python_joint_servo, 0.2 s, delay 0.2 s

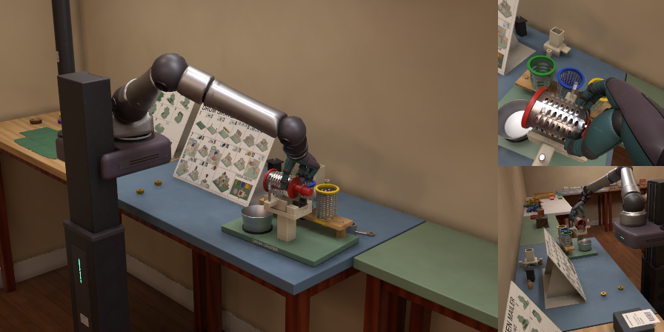R joints 105 65 47 67 -2 69 -70, 261 -490 1086, -2 34 -94, 100 5 -1, 54, tips 15 10 124, 24 78 125, 6 80 125, -10 43 56, -22 42 51. Torso joints 849. Base. Camera -1103 -1708 1759, 66 68 -32, 71 -70 0
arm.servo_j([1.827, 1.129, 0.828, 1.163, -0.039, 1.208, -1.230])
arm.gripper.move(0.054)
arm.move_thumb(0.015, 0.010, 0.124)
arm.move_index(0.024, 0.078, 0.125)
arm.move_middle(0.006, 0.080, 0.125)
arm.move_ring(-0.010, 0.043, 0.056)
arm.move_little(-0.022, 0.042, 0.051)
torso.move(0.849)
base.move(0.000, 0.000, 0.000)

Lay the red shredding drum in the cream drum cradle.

arm.servo_j([1.823, 1.139, 0.825, 1.159, -0.041, 1.203, -1.233])
arm.gripper.move(0.039)
arm.move_thumb(0.016, 0.034, 0.121)
arm.move_index(0.023, 0.066, 0.123)
arm.move_middle(0.006, 0.068, 0.122)
arm.move_little(-0.021, 0.041, 0.052)
